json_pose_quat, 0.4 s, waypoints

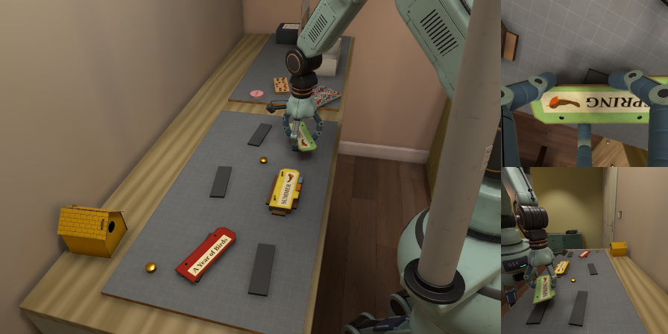R 485 68 66, 1 1 -100, 65 -76 0, 72, tips 0 -44 146, 36 18 146, -42 24 146. Base. Camera -254 610 690, 70 -35 -63, -48 -88 -5
{"arm": {"position": [0.485, 0.068, 0.066], "rotation": [0.002, -0.939, -0.344, -0.006], "gripper": 0.072, "thumb": [0.000, -0.044, 0.146], "index": [0.036, 0.018, 0.146], "middle": [-0.042, 0.024, 0.146]}, "base": [0.000, 0.000, 0.000]}

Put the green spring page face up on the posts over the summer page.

{"arm": {"position": [0.453, 0.085, 0.071], "rotation": [0.001, -0.786, -0.618, -0.003], "gripper": 0.071, "thumb": [0.000, -0.046, 0.146], "index": [0.036, 0.020, 0.146], "middle": [-0.039, 0.023, 0.146]}}
